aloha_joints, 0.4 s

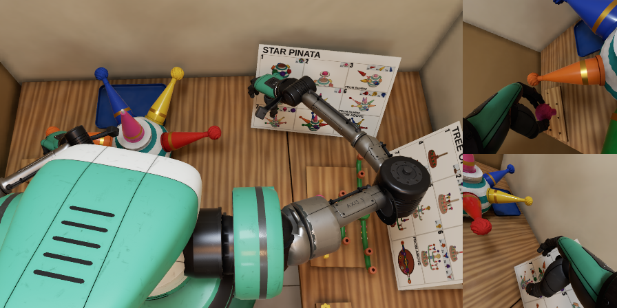R joints 68 72 -85 106 77 -38 1, 475 -262 233, 0 -1 -100, 82 57 0, 70, tips 15 5 125, 23 89 126, 6 89 125, -10 40 66, -21 39 60. L joints 23 58 -51 127 17 -113 77, 327 307 198, -31 31 -90, -80 -60 6, 29, tips 16 -25 124, 23 -69 125, 6 -69 125, -10 -42 56, -22 -42 51. Torso joints 395. Base. Camera -131 -160 1312, 38 0 -92, -2 -100 0
[0.394, 1.009, -0.882, 2.213, 0.292, -1.965, 1.345, 0.30, 0.016, -0.025, 0.124, 0.023, -0.069, 0.125, 0.006, -0.069, 0.125, -0.010, -0.042, 0.056, -0.022, -0.042, 0.051, 1.182, 1.264, -1.491, 1.858, 1.342, -0.670, 0.022, 0.72, 0.015, 0.005, 0.125, 0.023, 0.089, 0.126, 0.006, 0.089, 0.125, -0.010, 0.040, 0.066, -0.021, 0.039, 0.060, 0.395, 0.000, 0.000, 0.000]

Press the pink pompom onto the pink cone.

[0.623, 0.882, -0.926, 2.242, 0.327, -1.986, 1.059, 0.15, 0.018, -0.054, 0.114, 0.022, -0.054, 0.121, 0.005, -0.053, 0.119, -0.010, -0.042, 0.056, -0.021, -0.042, 0.051, 1.182, 1.265, -1.491, 1.858, 1.344, -0.670, 0.021, 0.73, 0.015, 0.005, 0.125, 0.023, 0.089, 0.126, 0.006, 0.089, 0.125, -0.010, 0.040, 0.066, -0.021, 0.039, 0.060, 0.395, 0.000, 0.000, 0.000]
